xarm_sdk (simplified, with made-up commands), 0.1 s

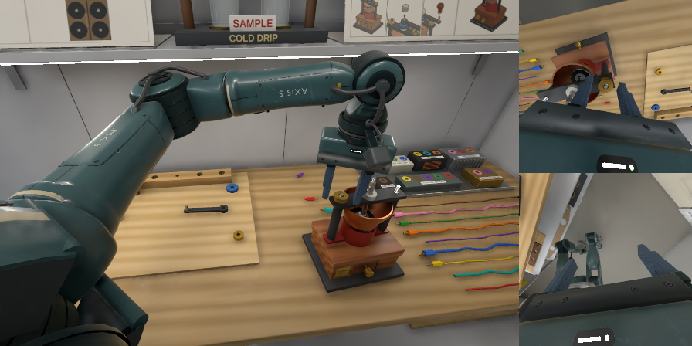R 290 -299 1080, 0 0 -100, 0 -100 0, 110. L 476 124 960, -1 2 -100, -31 95 2, 44. Base. Head 35 35. Camera 102 50 1258, 67 46 -58, 57 -82 0
right.set_servo_cartesian([290.5, -298.6, 1080.1, -180.0, 0.0, -0.1])
right.set_gripper_position(850)
left.set_servo_cartesian([476.2, 123.6, 959.9, 178.7, -0.2, -162.1])
left.set_gripper_position(343)
base.move(0.0, 0.0, 0.0)
head.move(34.6, 35.4)

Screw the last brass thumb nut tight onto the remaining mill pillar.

right.set_servo_cartesian([290.4, -298.5, 1080.2, -180.0, 0.0, -0.1])
left.set_servo_cartesian([476.3, 123.7, 961.5, 178.7, -0.2, -162.1])
base.move(0.0, 0.1, 0.0)
